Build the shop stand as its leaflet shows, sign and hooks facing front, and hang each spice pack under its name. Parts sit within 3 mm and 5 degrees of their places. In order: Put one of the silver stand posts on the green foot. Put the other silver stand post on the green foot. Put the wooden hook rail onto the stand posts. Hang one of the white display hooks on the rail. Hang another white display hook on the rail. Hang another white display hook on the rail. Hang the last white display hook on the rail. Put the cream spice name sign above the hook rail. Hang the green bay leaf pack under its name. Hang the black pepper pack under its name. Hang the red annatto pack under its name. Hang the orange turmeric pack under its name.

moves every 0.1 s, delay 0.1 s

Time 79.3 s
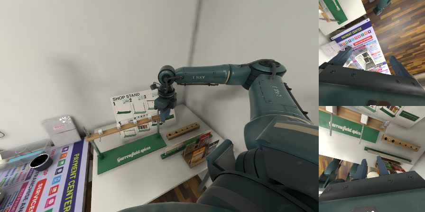C535 R511592346502600500556499583030e584532331 L392517245499600500480499402110e393497179 E465535

R528506491500480500500
R528509494500481499500
R528512496500481499500
R527514499500480500500
R526516502500480500500
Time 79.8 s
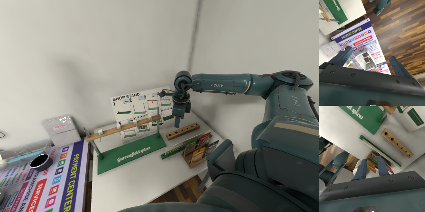C535 R526596342502600500524500597030e597539322 L392517245499600500480499402110e393497179 E465535

R525518505500480500500
R524519507500481499500
R523521509500481499500
R523523512500480500500
R523525514500480500500
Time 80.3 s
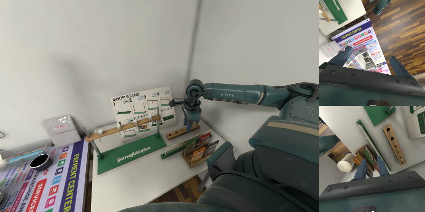C535 R539605344502600499489501599030e606544313 L392517245499600500480499402110e393497179 E465535

R522525515500481500500
R518522513500485500500
R514517511500489500500
R508510507500494500500
hold
